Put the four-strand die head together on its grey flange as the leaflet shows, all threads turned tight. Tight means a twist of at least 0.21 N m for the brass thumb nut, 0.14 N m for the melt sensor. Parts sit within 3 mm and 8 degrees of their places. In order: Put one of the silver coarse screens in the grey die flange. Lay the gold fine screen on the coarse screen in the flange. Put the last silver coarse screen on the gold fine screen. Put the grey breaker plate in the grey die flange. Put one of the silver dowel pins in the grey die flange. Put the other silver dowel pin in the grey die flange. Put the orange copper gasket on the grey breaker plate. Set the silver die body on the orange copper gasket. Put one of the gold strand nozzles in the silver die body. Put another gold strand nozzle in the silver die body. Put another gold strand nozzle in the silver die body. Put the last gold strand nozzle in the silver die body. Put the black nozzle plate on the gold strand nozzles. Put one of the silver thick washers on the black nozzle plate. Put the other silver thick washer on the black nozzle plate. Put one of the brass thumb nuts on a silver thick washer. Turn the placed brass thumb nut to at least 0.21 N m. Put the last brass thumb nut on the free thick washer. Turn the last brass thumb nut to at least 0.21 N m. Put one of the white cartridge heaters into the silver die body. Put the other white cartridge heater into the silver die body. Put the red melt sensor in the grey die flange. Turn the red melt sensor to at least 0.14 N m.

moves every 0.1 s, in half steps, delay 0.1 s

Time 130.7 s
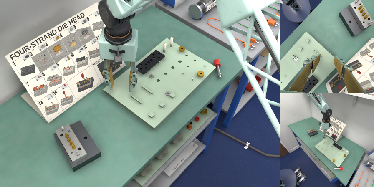C553 R482734443500600498401500517066e532569375

R562508599504536500500
R561508601503536497500
R561508601503536497500
R560508598504536500500
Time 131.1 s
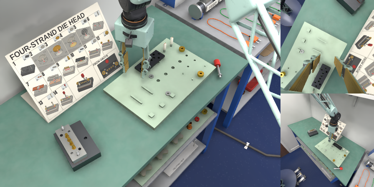C553 R494736464500600498409501542066e541576386

R557510592504534500500
R551512581504530500500
R536518561503522499500
R521522536503512499500
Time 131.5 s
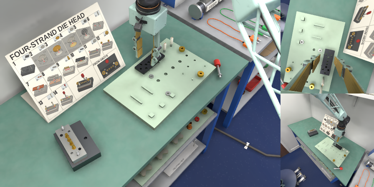C553 R506738483500600498422501563066e548585397

R510518518
R503514508
R501508503504500500500
R500506500
